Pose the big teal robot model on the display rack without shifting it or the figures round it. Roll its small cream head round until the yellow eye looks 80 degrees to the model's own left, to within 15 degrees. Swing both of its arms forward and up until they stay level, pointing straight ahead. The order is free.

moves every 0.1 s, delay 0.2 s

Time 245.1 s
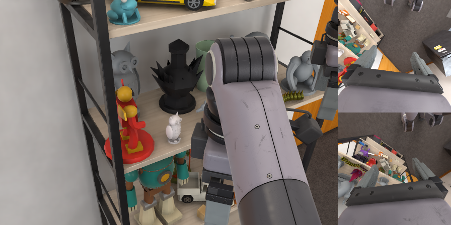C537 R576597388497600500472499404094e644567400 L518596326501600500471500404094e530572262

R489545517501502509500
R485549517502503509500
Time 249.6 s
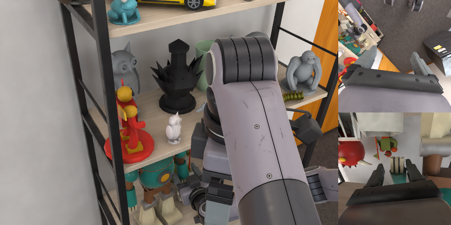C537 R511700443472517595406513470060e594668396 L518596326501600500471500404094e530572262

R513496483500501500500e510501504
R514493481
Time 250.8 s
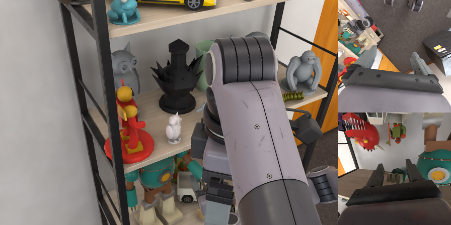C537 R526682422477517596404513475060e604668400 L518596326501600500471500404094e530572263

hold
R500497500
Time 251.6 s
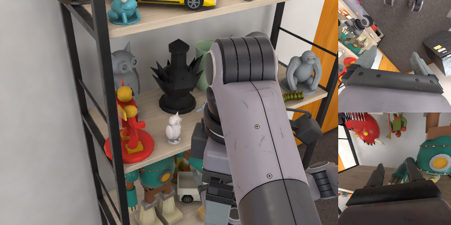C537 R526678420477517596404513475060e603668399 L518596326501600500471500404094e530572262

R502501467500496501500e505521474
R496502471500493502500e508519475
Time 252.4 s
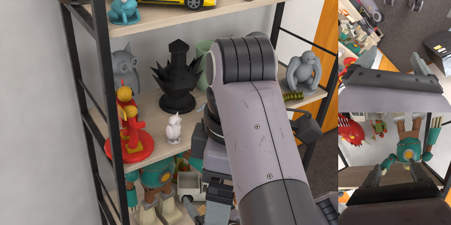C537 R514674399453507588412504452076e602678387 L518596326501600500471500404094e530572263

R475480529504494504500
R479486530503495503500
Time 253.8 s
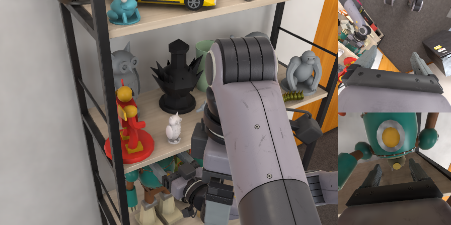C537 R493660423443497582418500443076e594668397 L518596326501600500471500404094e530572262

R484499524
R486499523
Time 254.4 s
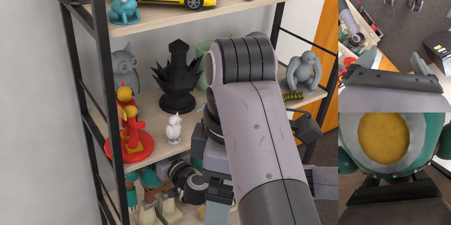C537 R486659435443497582418499443076e589664398 L518596326501600500471500404094e530572262

R505500500e504498504
R505501496
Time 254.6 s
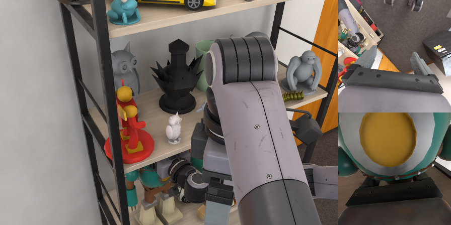C537 R486659436443497582418499443076e589664398 L518596326501600500471500404094e530572262

R506500492
R508500490
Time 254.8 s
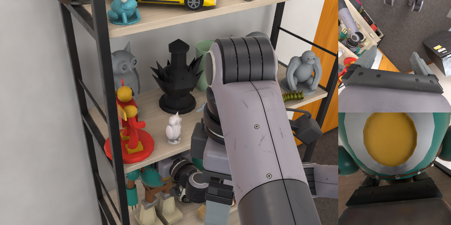C537 R487660435443497582418499443076e590664399 L518596326501600500471500404094e530572262

R509500489
R508500488
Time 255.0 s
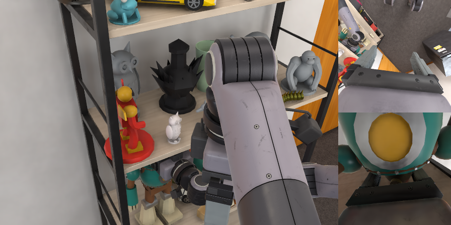C537 R489660433443497582418499443076e592664399 L518596326501600500471500404094e530572262

R508501489
R508501489
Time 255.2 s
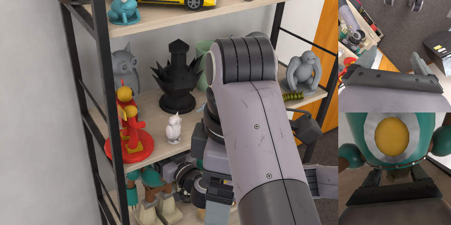C537 R491660431443497582418499443076e593665399 L518596326501600500471500404094e530572262

R506501491
R504501493
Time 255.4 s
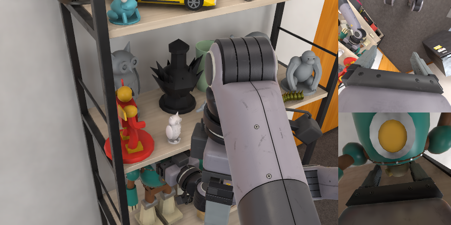C537 R493660428443497582418499443076e594666398 L518596326501600500471500404094e530572262

R501500493
R501500492
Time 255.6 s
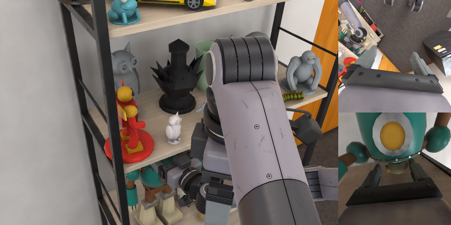C537 R493660427443497582418499443076e595666398 L518596326501600500471500404094e530572262

R505501487
R511503482
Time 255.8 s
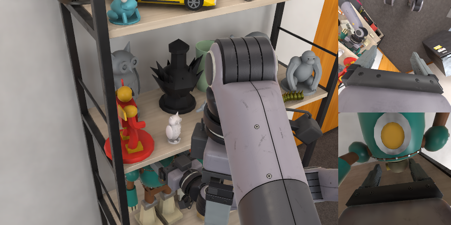C537 R494660424443497582418500443076e594667397 L518596326501600500471500404094e530572262

R515504480e509505499
R515504481e509504499
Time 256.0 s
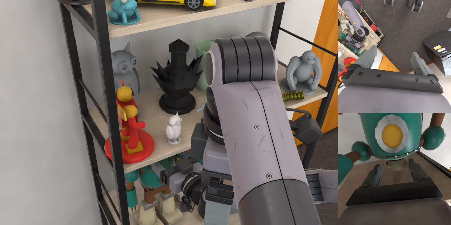C537 R496661421443497582418500443076e596668397 L518596326501600500471500404094e530572262

R510503488
hold
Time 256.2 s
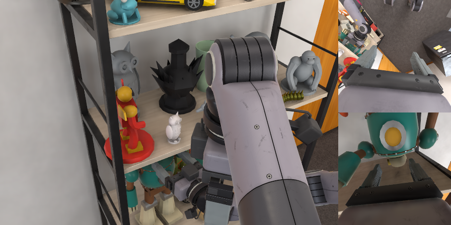C537 R499662417443497582418500443076e598669396 L518596326501600500471500404094e530572262

hold
hold
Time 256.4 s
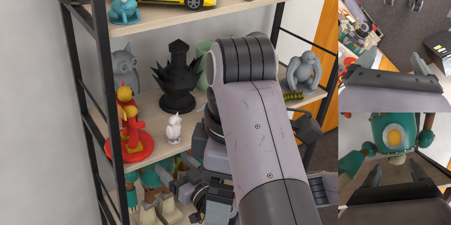C537 R500662416443497582418500443076e598670396 L518596326501600500471500404094e530572262

R503502494500500501477
R507507488500499501500
R504518484499496501500
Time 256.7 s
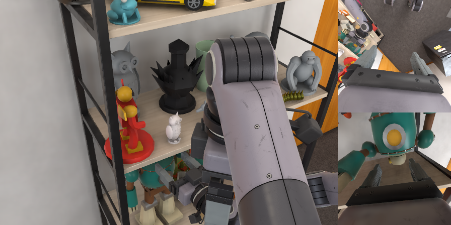C537 R500662415443497582418499443076e599670396 L518596326501600500471500404094e530572262

R498529483497493501500
R491538484496490501500
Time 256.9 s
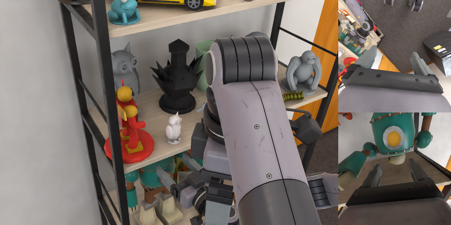C537 R502666411441497581419498441053e601671395 L518595326501600500471500404094e530572262

R487543486495489501500e504504496
R485546489494487500500e502502499
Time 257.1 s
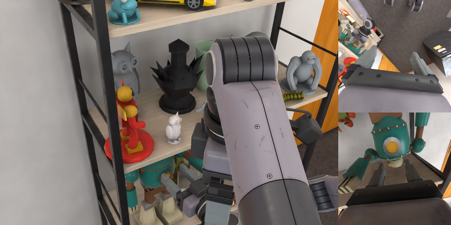C537 R500674408435499576424496435053e602673393 L518596326501600500471500404094e530572262

R483546493494486500500e501501500
R481543497494485499500
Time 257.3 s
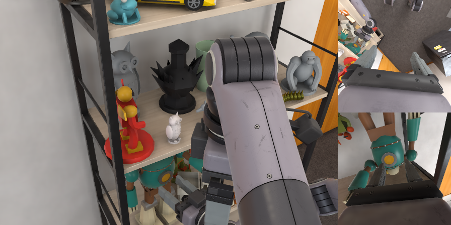C537 R496684405428502570430492429053e602674393 L518596326501600500471500404094e530572262

R478536500495486499500
R479523503496490499500
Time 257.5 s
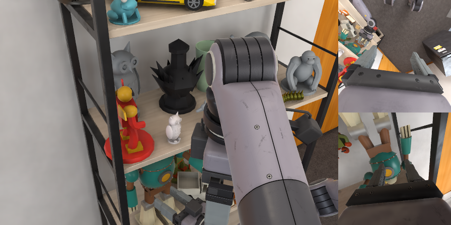C537 R492694404421505561438489422053e602674393 L518596326501600500471500404094e530572263

R483510504498494500500
R490502503499497500500
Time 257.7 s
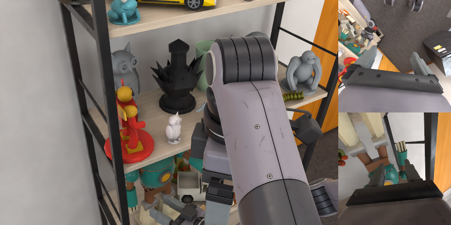C537 R489699405417506556444488418053e600673392 L518595326501600500471500404094e530572263

hold
hold
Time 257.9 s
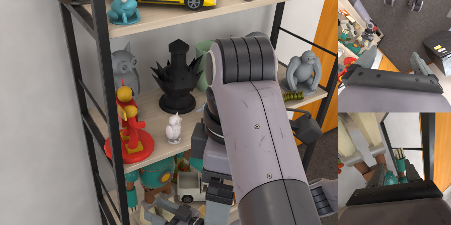C537 R485700405415507553447486417053e598673392 L518595326501600500471500404094e530572263

hold
R492497501
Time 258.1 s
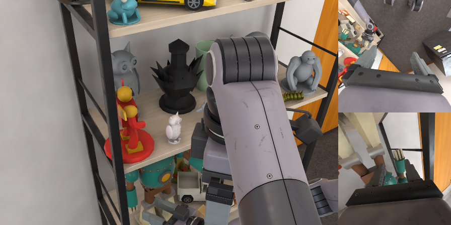C537 R485700405415507553447486416053e598673392 L518595326501600500471500404094e530572263

R482495503500500501500
R475495506
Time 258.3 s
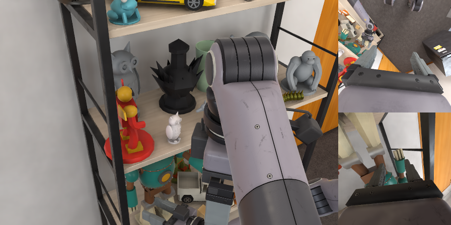C537 R485700406415507553447486416053e597673392 L518596326501600500471500404094e530572263

R473497509
R473498512
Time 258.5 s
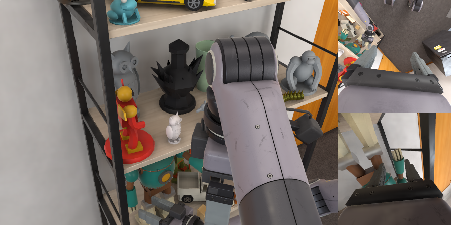C537 R478699407415506553447486416053e593672390 L518596326501600500471500404094e530572263

R476500512
R482501507500498500500
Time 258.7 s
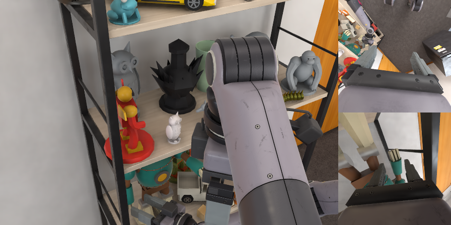C537 R474698409415506553447486416053e587671388 L518596326501600500471500404094e530572263

R489501502500496500500
R497501495499494499500
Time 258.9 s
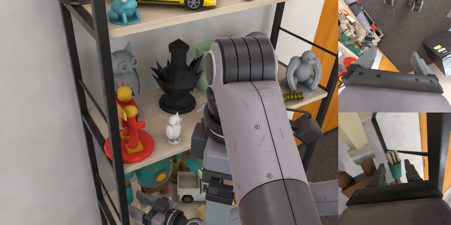C537 R468698411415506552448486416053e583670386 L518596326501600500471500404094e530572263

R504499489500492500500e510498511
R508498483500492500500e514499512
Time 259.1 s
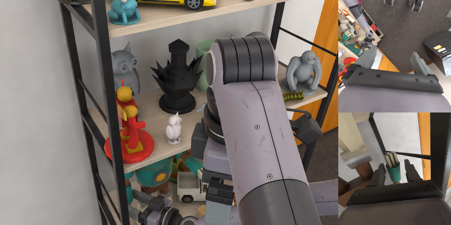C537 R467699411413506550450486415053e583669387 L518596326501600500471500404094e530572263

R510497481500493500500
R510496483500494500500
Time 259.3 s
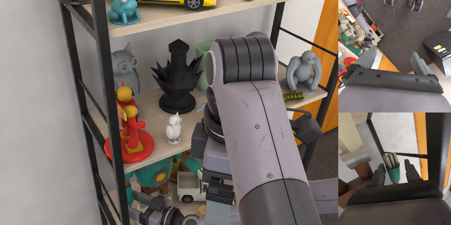C537 R469698408410507543456486411053e586669390 L518596326501600500471500404094e530572262

R508496487500496500500
R504498493500498500500
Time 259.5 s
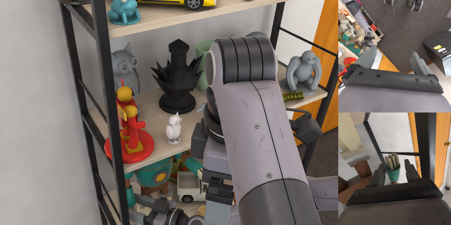C537 R471697404409507540460486410053e589669392 L518596326501600500471500404094e530572262

hold
hold
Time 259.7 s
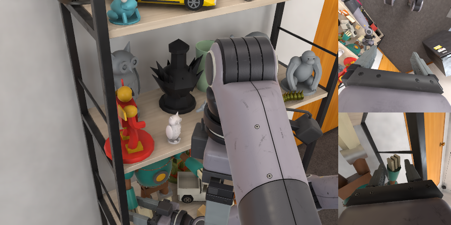C537 R472697402408507538462485409053e590669393 L518596326501600500471500404094e530572262

R508500497
R516499495
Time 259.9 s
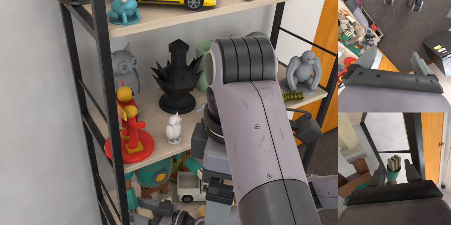C537 R472697402408507538462485409053e591669393 L518596326501600500471500404094e530572262

R523499493
R525498491500500500460
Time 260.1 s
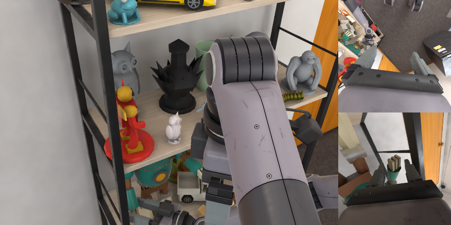C537 R475697401407507537462486409053e594670394 L518596326501600500471500404094e530572262

R524499493500503500460
R521500498500507500460e512502501
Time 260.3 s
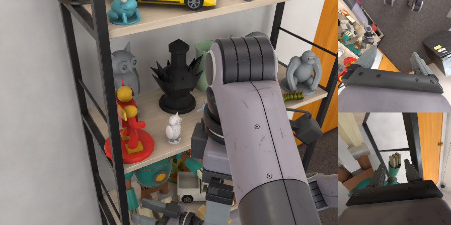C537 R482696399407507537462486409053e599670396 L518596326501600500471500404094e530572262

R516503505501512500500e503505495
R510506512501516500465
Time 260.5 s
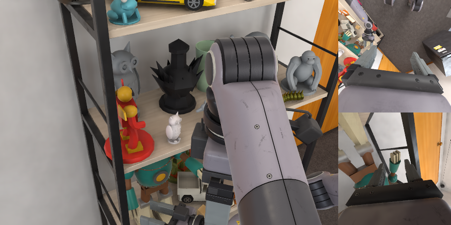C537 R485696398409507540459486410050e602671396 L518595326501600500471500404094e530572262

R500507517500516500500
R493506520500514500500
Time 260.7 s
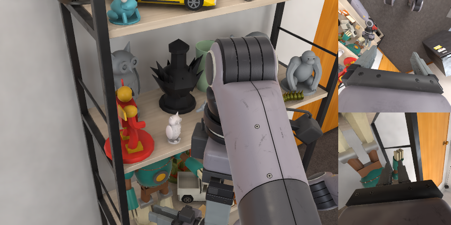C537 R488697400413507549450486414000e601673393 L518596326501600500471500404094e530572262

R489504516500508500500
R489502511
